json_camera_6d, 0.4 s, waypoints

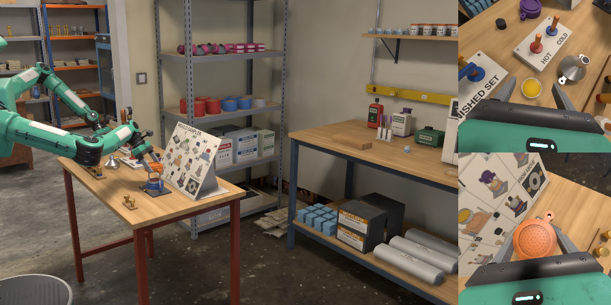R -350 68 1998, 54 83 13, -24 30 -92, 83. L -671 -32 2464, 59 81 -2, -41 28 -87, 77. Base. Camera 788, 0 -95 -30
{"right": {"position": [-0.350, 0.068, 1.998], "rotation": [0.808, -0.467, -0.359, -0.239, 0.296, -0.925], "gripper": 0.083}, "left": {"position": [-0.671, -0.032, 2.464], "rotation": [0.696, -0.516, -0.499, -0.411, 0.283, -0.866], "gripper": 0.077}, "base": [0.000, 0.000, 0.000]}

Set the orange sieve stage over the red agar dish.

{"right": {"position": [-0.351, 0.077, 2.002], "rotation": [0.807, -0.469, -0.360, -0.240, 0.296, -0.924], "gripper": 0.075}, "left": {"position": [-0.671, -0.032, 2.464], "rotation": [0.696, -0.516, -0.499, -0.411, 0.283, -0.867], "gripper": 0.077}, "base": [0.000, 0.000, 0.001]}
